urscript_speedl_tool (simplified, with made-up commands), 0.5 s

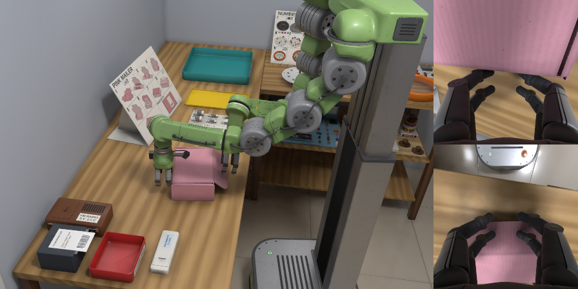R 73 1006 1323, -10 100 0, 1 0 -100, 40, tips 18 -28 147, 18 28 146, -18 27 146, -18 -28 146. L -160 1019 1268, -2 98 22, 1 22 -98, 40, tips 19 28 147, 18 -28 146, -18 -28 147, -18 28 146. Base. Camera 1070, 2 57 82, 100 -3 0

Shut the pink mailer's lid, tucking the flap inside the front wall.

right: speedl(in_tool([0.018, -0.001, 0.067, 0.00, 0.06, 0.00]), a=5)
right: rq_move(175)
right: set_thumb([0.000, 0.000, 0.000])
right: set_index([0.000, 0.000, 0.000])
right: set_middle([0.000, 0.000, 0.000])
right: set_ring([0.000, 0.000, 0.002])
left: speedl(in_tool([-0.001, 0.000, 0.001, 0.00, 0.00, 0.00]), a=5)
left: rq_move(174)
left: set_thumb([0.000, 0.000, 0.000])
left: set_index([0.000, 0.000, 0.000])
left: set_middle([0.000, 0.000, 0.000])
left: set_ring([0.000, 0.000, 0.000])
set_base([0.000, 0.000, 0.000])
